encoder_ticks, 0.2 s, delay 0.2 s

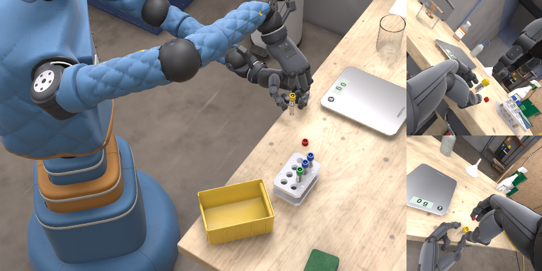R joints 124 20 -123 75 85 -89 112, 648 -236 120, 0 -1 -100, 45 -89 0, 37, tips 17 20 123, 26 73 125, 6 74 124, -13 40 67. L joints 62 -8 -65 50 39 -1 92, 647 -232 38, 3 -100 -10, -100 -3 0, 27, tips 16 -25 123, 25 -68 124, 6 -68 124, -13 -40 66. Torso joints 307. Camera 314 -1375 1409, 5 62 -78, 98 -17 -7
3453,2270,652,2900,3020,1031,3324,37,17,20,123,26,73,125,6,74,124,-13,40,67,2754,1955,1304,2618,2495,2033,3099,27,16,-25,123,25,-68,124,6,-68,124,-13,-40,66,307

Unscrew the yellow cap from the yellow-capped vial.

3448,2271,651,2901,3016,1034,3326,37,17,20,123,26,74,125,6,73,124,-13,40,67,2755,1955,1304,2617,2495,2033,3099,27,16,-25,122,26,-68,125,6,-67,124,-13,-40,67,307
